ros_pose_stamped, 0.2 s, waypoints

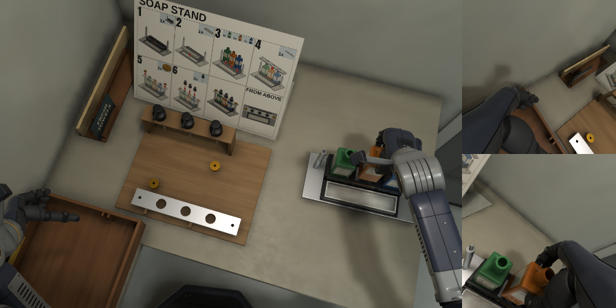R 540 -388 162, 0 -1 -100, 99 -13 0, 43, tips 15 17 124, 24 75 125, 6 75 125, -10 43 56, -22 42 51. L 340 302 197, 36 -56 -75, -44 -81 39, 96, tips 15 12 123, 21 -106 124, 4 -106 125, -13 -107 122, -28 -104 102. Base. Camera 173 -94 1072, 35 5 -94, 11 -99 -1
right_pose: {position: {x: 0.5405, y: -0.3882, z: 0.1624}, orientation: {x: 0.752, y: 0.659, z: -0.002, w: 0.002}}
right_gripper: {position: 0.0427}
right_thumb: {thumb_x: 0.0152, thumb_y: 0.0171, thumb_z: 0.1242}
right_index: {index_x: 0.0235, index_y: 0.0748, index_z: 0.1254}
right_middle: {middle_x: 0.0064, middle_y: 0.0749, middle_z: 0.1252}
right_ring: {ring_x: -0.0100, ring_y: 0.0430, ring_z: 0.0561}
right_little: {little_x: -0.0218, little_y: 0.0419, little_z: 0.0506}
left_pose: {position: {x: 0.3402, y: 0.3025, z: 0.1974}, orientation: {x: 0.919, y: -0.171, z: 0.245, w: 0.257}}
left_gripper: {position: 0.0960}
left_thumb: {thumb_x: 0.0151, thumb_y: 0.0120, thumb_z: 0.1231}
left_index: {index_x: 0.0211, index_y: -0.1057, index_z: 0.1242}
left_middle: {middle_x: 0.0040, middle_y: -0.1062, middle_z: 0.1253}
left_ring: {ring_x: -0.0125, ring_y: -0.1069, ring_z: 0.1215}
left_little: {little_x: -0.0281, little_y: -0.1044, little_z: 0.1022}
base: {forward: 0.0000, left: 0.0000, turn_left: 0.000}

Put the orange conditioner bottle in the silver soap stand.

right_pose: {position: {x: 0.5406, y: -0.3878, z: 0.1545}, orientation: {x: 0.750, y: 0.662, z: 0.010, w: -0.001}}
right_gripper: {position: 0.0277}
right_thumb: {thumb_x: 0.0161, thumb_y: 0.0371, thumb_z: 0.1202}
right_index: {index_x: 0.0226, index_y: 0.0654, index_z: 0.1231}
right_middle: {middle_x: 0.0061, middle_y: 0.0645, middle_z: 0.1222}
right_ring: {ring_x: -0.0101, ring_y: 0.0433, ring_z: 0.0561}
right_little: {little_x: -0.0215, little_y: 0.0419, little_z: 0.0505}
left_pose: {position: {x: 0.3400, y: 0.3024, z: 0.1975}, orientation: {x: 0.919, y: -0.171, z: 0.245, w: 0.258}}
base: {forward: 0.0000, left: 0.0001, turn_left: 0.000}
